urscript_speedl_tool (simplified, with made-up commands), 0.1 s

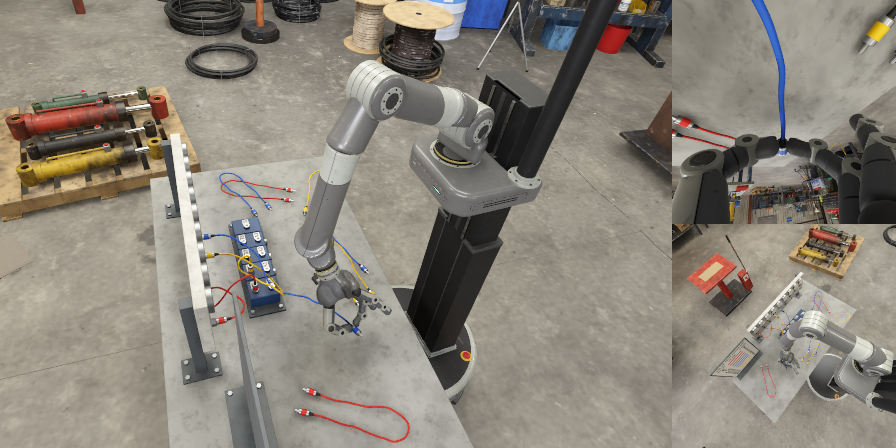R 129 1062 708, 43 84 -33, 75 -14 64, 8, tips 0 -18 158, 30 94 177, 0 13 161, -30 98 175. Base. Camera 1989, 5 69 72, 100 -8 0

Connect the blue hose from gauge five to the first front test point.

speedl(in_tool([-0.001, 0.001, -0.040, 0.00, 0.00, 0.00]), a=5)
rq_move(255)
set_thumb([0.000, 0.000, 0.000])
set_index([0.000, 0.000, 0.000])
set_middle([0.000, 0.000, 0.000])
set_ring([0.000, 0.000, 0.000])
set_base([0.000, 0.000, 0.00])
